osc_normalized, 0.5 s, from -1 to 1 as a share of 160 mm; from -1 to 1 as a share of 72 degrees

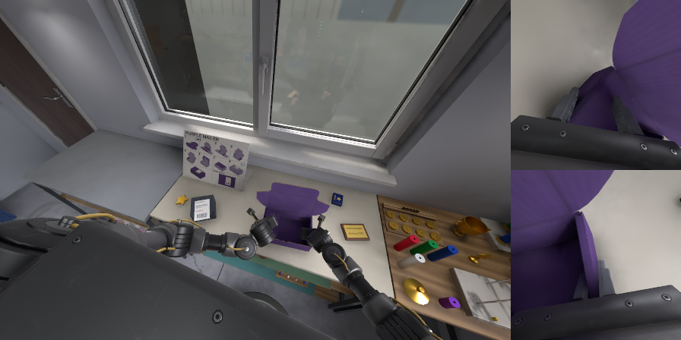R 531 -99 21, 49 7 -87, 15 -99 0, 9. L 491 116 80, 64 10 -76, 59 -71 40, 57. Base. Camera 118 28 863, 62 24 -74, 36 -93 0

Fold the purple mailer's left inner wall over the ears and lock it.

[0.000, 0.000, 0.000, 0.000, 0.000, 0.000, 0.86, 0.035, 0.008, -0.190, 0.172, 0.116, -0.272, 0.27, 0.000, 0.000, 0.000]
